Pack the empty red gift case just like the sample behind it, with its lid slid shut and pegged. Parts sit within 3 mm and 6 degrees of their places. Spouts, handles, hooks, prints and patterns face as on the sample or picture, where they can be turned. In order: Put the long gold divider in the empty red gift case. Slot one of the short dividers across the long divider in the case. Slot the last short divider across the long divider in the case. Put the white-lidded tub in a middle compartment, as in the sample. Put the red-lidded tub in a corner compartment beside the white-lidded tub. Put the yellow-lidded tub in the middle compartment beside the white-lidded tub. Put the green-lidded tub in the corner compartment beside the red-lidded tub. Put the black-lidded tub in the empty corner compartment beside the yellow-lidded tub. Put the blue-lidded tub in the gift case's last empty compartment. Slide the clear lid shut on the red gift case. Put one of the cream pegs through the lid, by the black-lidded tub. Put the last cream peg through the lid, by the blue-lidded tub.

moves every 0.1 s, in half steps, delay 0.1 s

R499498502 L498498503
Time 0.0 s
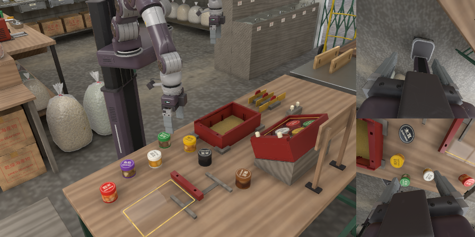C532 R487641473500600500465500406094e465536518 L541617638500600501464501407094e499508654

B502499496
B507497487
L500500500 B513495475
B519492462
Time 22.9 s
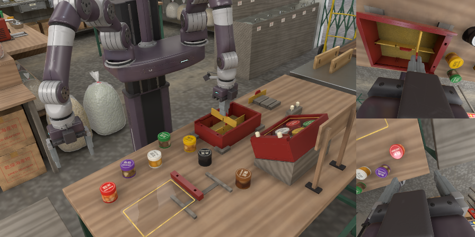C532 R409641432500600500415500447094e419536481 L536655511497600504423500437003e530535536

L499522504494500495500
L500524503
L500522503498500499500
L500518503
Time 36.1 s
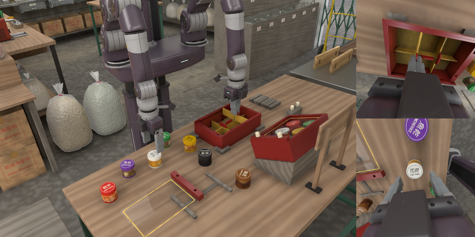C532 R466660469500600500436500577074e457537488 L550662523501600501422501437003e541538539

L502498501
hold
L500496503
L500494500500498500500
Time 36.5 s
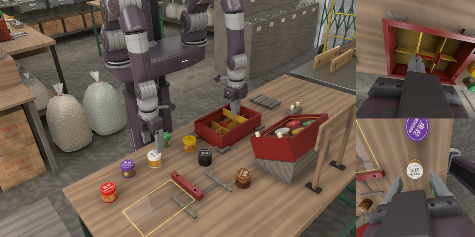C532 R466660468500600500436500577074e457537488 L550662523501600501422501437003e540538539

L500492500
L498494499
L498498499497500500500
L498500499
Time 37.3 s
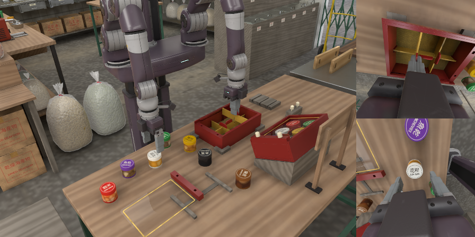C532 R466660468500600500436500577074e457537488 L549662522500600500423500436003e541538539

hold
hold
L502506501
L502514501
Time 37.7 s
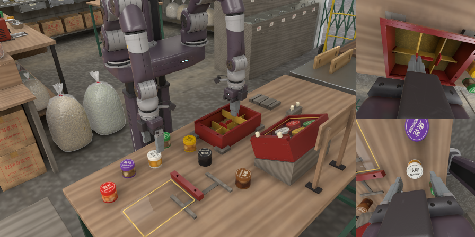C532 R466660468500600500436500577074e457537488 L549663522500600500423500436003e541539538

L502520501
L502520501
L502514501
hold
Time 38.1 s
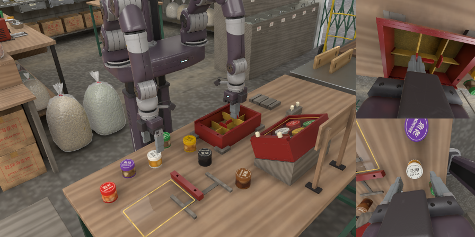C532 R466660468500600500436500577074e457537488 L549666522500600500423500436003e542542537

hold
hold
L500508503
L500514503
L500516503
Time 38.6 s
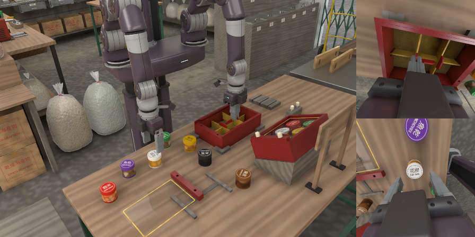C532 R466660468500600500436500577074e457537488 L549668522500600500423500436003e542543536

L500514503
L500510503
hold
hold
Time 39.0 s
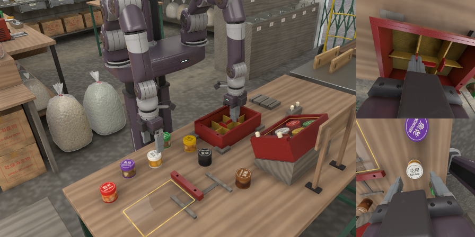C532 R466660468500600500436500577074e457537488 L549670522500600500423500436003e542545536

R500512500500508500500 L500504503500500500510
R501526498500514500500 L500500503500500500506
R500534500500514500500 L500488503
R500534500500512500500 L499468502
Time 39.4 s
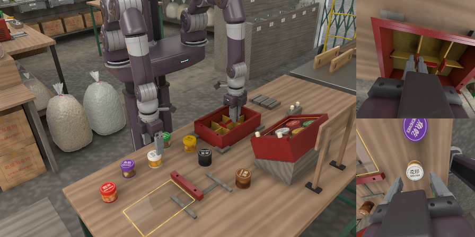C532 R466663468500600500440500580074e458540487 L550670522500600500423500436012e542545536

R499528502 L498436503
R498520503 L500410503
R498512503 L512410514
R499506502498500499473 L529426531
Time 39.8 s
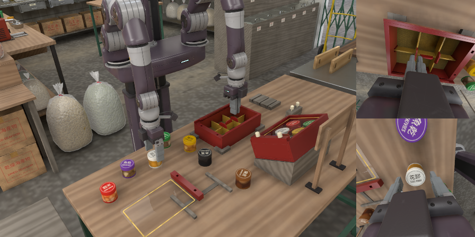C532 R466670468500600501445499583074e459545484 L550658522500600500423500436008e540534541

R502502501 L553456556
R502500501 L573482576
L585494587
L587498591501500498540
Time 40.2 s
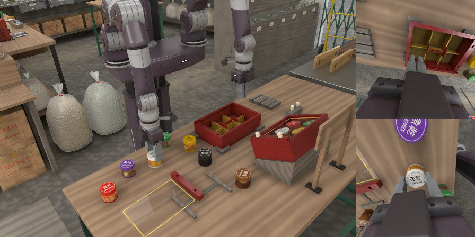C532 R466671468500600500445500583051e459546484 L560647533500600499423500436008e545525553

R499498502500500500495 L586500593501500498540
L586500593501500498540
L587500591501500498528
L586500593
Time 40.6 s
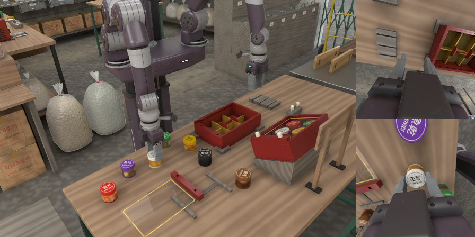C532 R466671468500600500445500583051e459546484 L578647552500600499423499437056e557526566

L582500588
L572500578
L550498557
L528498533
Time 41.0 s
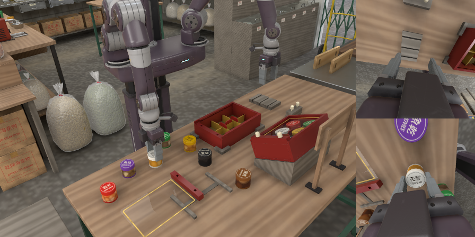C532 R466671468500600500445500583051e459546484 L596647570499600499423499436074e566528579

R497500500 L513498517
L506498509
hold
hold
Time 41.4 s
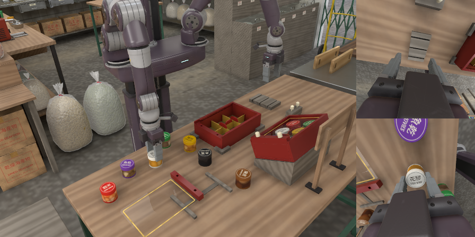C532 R466671468500600500445500583051e459546484 L600647575500600500423500436074e568529582

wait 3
L497498500
hold
hold
R499482502 L497498500
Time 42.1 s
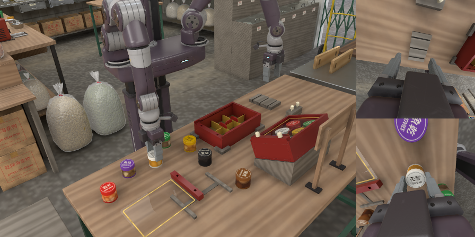C532 R466671468500600500445500583051e459546484 L600647575500600500423500436074e568529582

R499460502
R499430502
R502408504500496500500
R519416519500484500500
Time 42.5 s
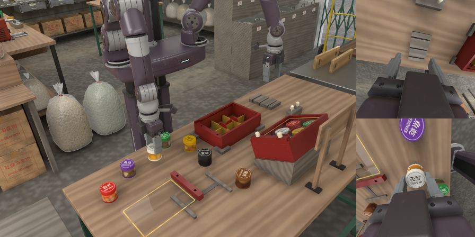C532 R466660468500600499444501583051e458539487 L600647575500600500423500436074e568529582

R541440535502470501500
R569468555502454501500
R590488573502438501500
R598498582501432498500
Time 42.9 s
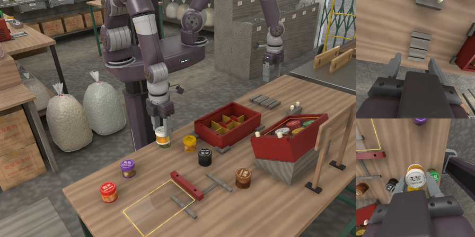C532 R478649477499600499424500565051e461528498 L600647575500600500423500436074e568529582

R599500585502430497500
R599500585502430497500
R599500585501430498500
R598500582503430500500
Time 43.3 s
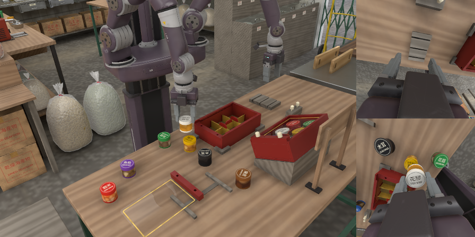C532 R499649495499600499402500519051e476528510 L600647575500600500423500436074e568529582

R600500583503430500500
R600500583502430497500
R597500584502430497500
R588500577503438500500
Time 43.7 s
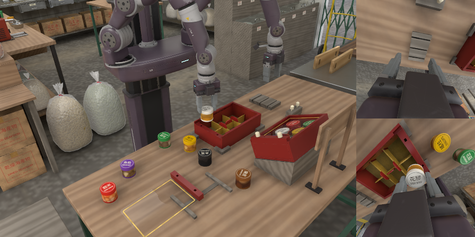C532 R521649512499600499405499467051e487532523 L600647575500600500423500436074e568529582

R573500563501448498500
R546506539502466497500
R523510519501482498500
R508508509
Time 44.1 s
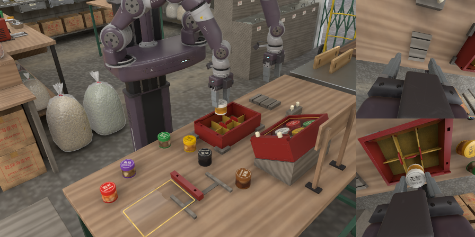C532 R535650523500600500421500439051e495536532 L600647575500600500423500436074e568529582

R501504506501498498500
hold
hold
hold
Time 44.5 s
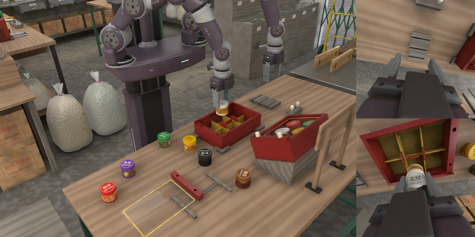C532 R536651524500600500422500437051e496538532 L600647575500600500423500436074e568529582

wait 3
R500514497500498500500
R501532496
R501548496
R498556499498500499500
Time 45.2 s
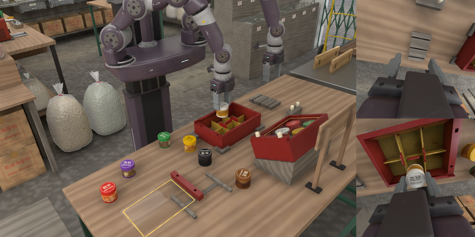C532 R536655524500600500423500437051e497541532 L600647575500600500423500436074e568529582

R497552500
R497542500
R497530500
R496522502
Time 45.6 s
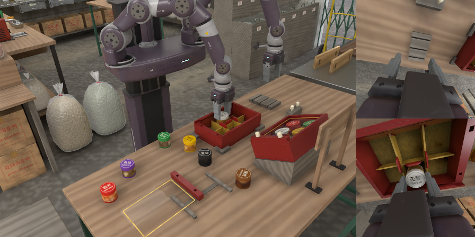C532 R536666523500600500423500437051e501550531 L600647575500600500423500436074e568529582

hold
R497502500
hold
hold
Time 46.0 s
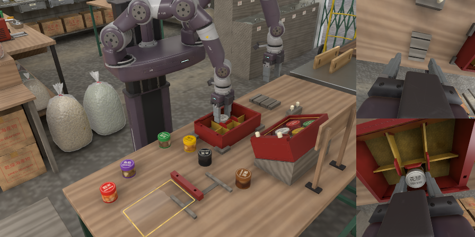C532 R536669523500600500423500437051e502552531 L600647575500600500423500436074e568529582

R497502500500500500510
R497502500500500500506
R497500500
hold
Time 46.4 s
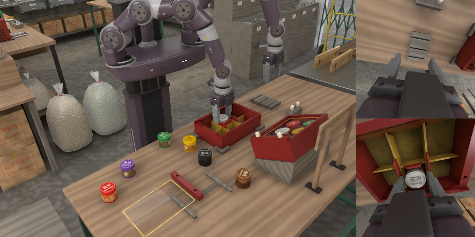C532 R536669523500600500422500437057e502552531 L600647575500600500423500436074e568529582

R496488502
R497474500
R496456499
R495438496
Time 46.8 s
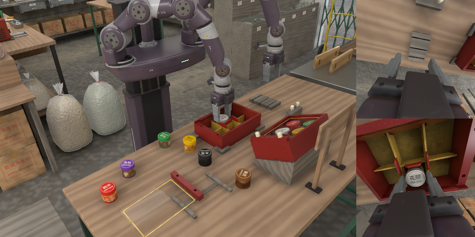C532 R536667523500600500423500437057e501550531 L600647575500600500423500436074e568529582

R481444486500504500500 L497498500
R459466468500508500500
R436486445500512500500
R416496428502516501500
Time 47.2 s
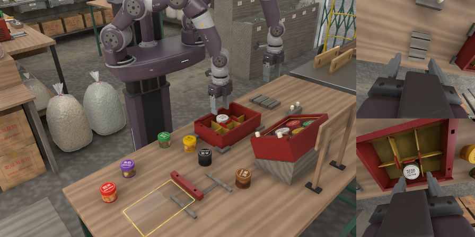C532 R532657520501600500421500439057e496541529 L600647575500600500423500436074e568529582

R408498420502520501517
R404500417499520502500
R402500418499520502500
R403498419499520502500
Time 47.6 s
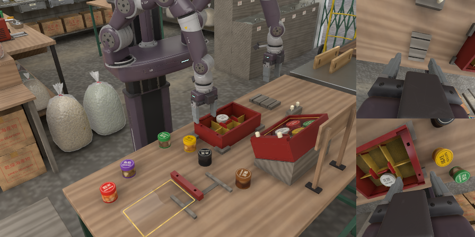C532 R514656503501600501413501450074e487536517 L600647575500600500423500436074e568529582

R403498419499520502500
R403500416497520500500
R403500416497520500500
R403498416499518502500
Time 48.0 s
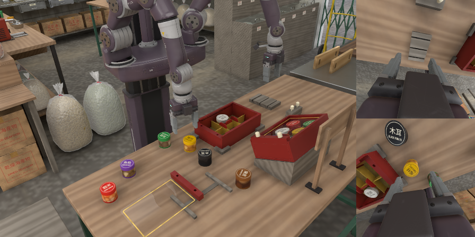C532 R493656485501600500407501463074e475534503 L600647575500600500423500436074e568529582

R403498416499518502500
R403500416499520502500
R403500416499520502500
R403500416499520502500
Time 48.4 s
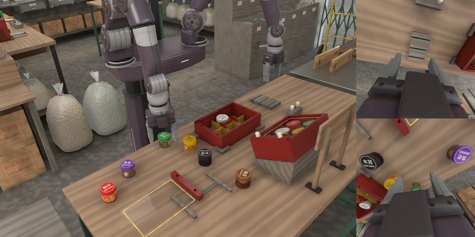C532 R473656467501600501403501477074e460535491 L600647575500600500423500436074e568529582

R403500416498520503500
R403500416498520503500
R403500416499520502500
R403500416499518502500
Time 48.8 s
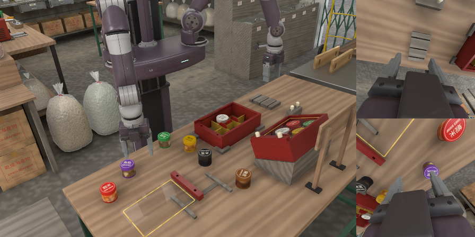C532 R452656450501600500400501492074e445538482 L600647575500600500423500436074e568529582

R411500422499518502500
R422502433499516502500
R443508453497512500500
R471514476
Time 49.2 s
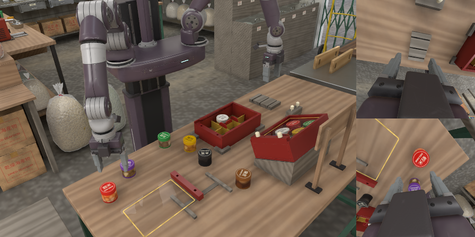C532 R434657433501600501400501505074e433545476 L600647575500600500423500436074e568529582

R490516490
R497512498499500502500
hold
hold
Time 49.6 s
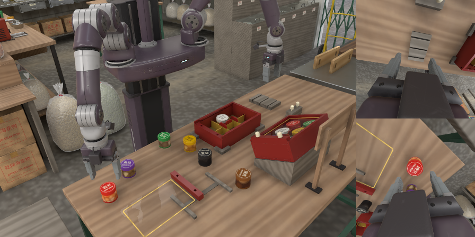C532 R430660430501600500400501507074e430549474 L600647575500600500423500436074e568529582

hold
hold
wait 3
R502512501
R501526498
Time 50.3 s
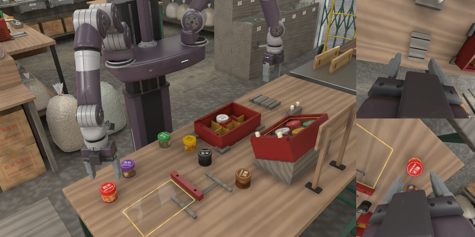C532 R430660430500600500400500507074e430549474 L600647575500600500423500436074e568529582

R501536498
R500536497
R500530500
R499520502
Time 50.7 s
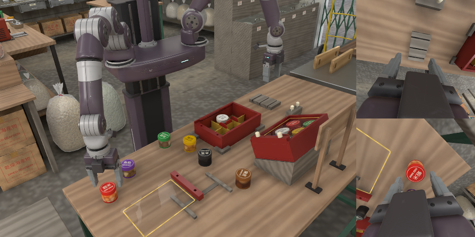C532 R430668429500600500400500507074e431555472 L600647575500600500423500436074e568529582

R499512504
R499506502
hold
hold
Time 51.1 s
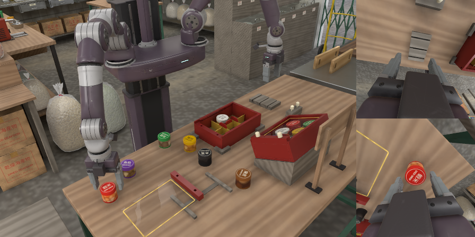C532 R430671429500600500400500507074e431558471 L600647575500600500423500436074e568529582

R499498502500502500473
hold
hold
hold
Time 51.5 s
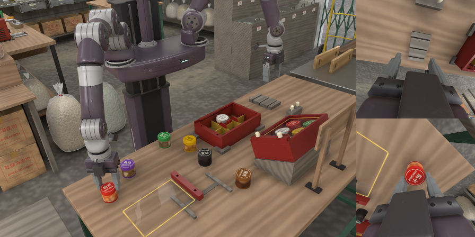C532 R430671429500600500400500508050e431558471 L600647575500600500423500436074e568529582

hold
R499498502500500500496
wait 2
R499482502
R500462500
R500428500
R504406505500496500500
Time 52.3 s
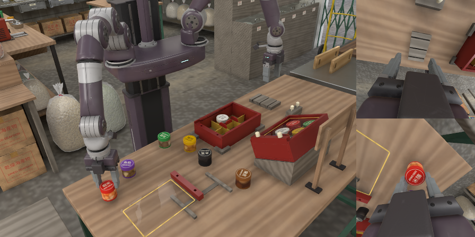C532 R430667429500600500400500508049e431555472 L600647575500600500423500436074e568529582

R519412519500484500500
R537434537500470500500
R563464559502452501500
R584486574502436501500
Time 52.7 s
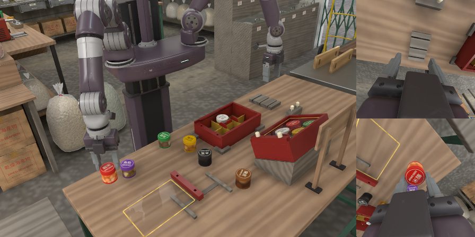C532 R434650433500600499400500497049e433540478 L600647575500600500423500436074e568529582

R594498584501430498500
R597498588501428498500e562472531 Le499500502
R597498588501426498500
R595498587501426498500
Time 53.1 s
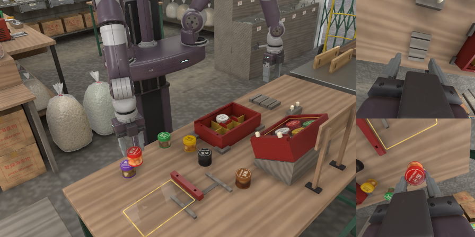C532 R454648449499600499414499449049e446532486 L600647575500600500423500436074e568529582

R595500587503426500500
R596500585503426500500
R596500585501426498500
R595498587501426498500
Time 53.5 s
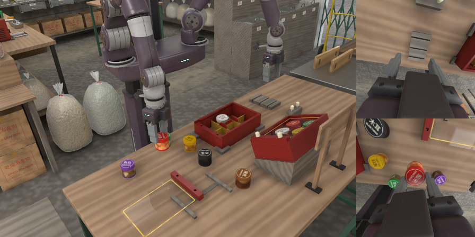C532 R475649468499600499453499412049e460529495 L600647575500600500423500436074e568529582

R595498587501426498500
R595500587501426498500
R596500585501426498500
R596498585504426498500
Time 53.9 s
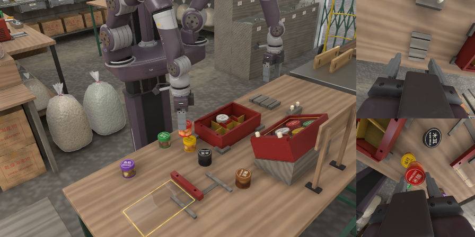C532 R496649486499600499507499400049e474529507 L600647575500600500423500436074e568529582

R596498585504426498500
R596500585501426498500
R598500587501426498500
R598500587501426498500
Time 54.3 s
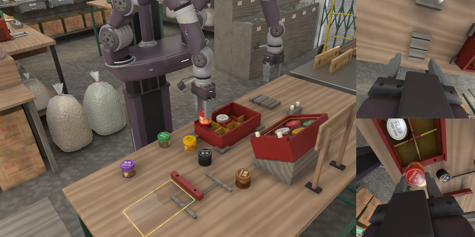C532 R517649504499600499558500419049e486531520 L600647575500600500423500436074e568529582

R596500585501426498500
R594498584502428497500
R585498577504434498500
R571500565501444498500
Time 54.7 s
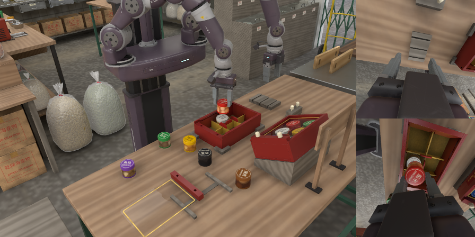C532 R539648522499600499592500461049e496537532 L600647575500600500423500436074e568529582

R546504542501464498500
R522508521501482498500
R507508508501492498500
R502504504
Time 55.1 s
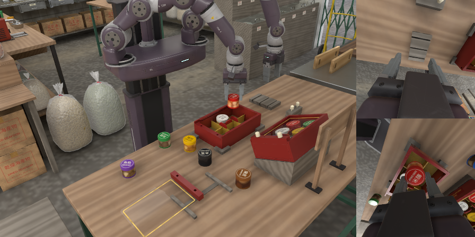C532 R549650532499600500599501488049e501543537 L600647575500600500423500436074e568529582

hold
hold
hold
hold
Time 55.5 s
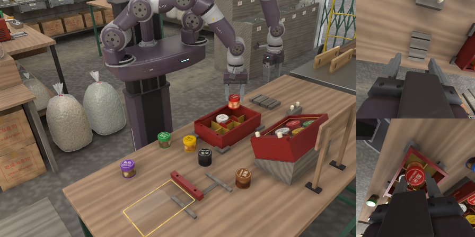C532 R550650532500600500599500490049e501544538 L600647575500600500423500436074e568529582

hold
R496498499
hold
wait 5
R494508501
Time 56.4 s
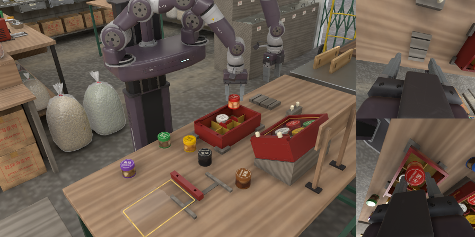C532 R550650532500600500599500490049e501544538 L600647575500600500423500436074e568529582

R494520501
R496534499
R497544500
R497550500
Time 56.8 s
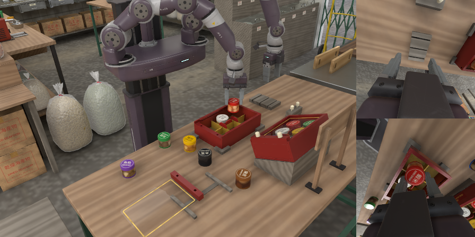C532 R550656532500600500599500490049e502547537 L600647575500600500423500436074e568529582

R497548500
R497538500
R497526500
R496518502
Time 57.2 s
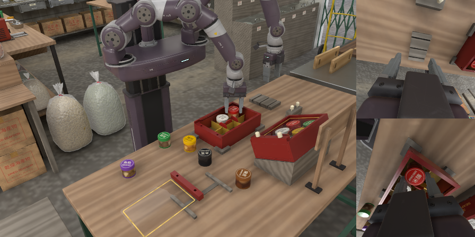C532 R550666532500600500599500490049e505555537 L600647575500600500423500436074e568529582

R497514500
R497506500
hold
hold
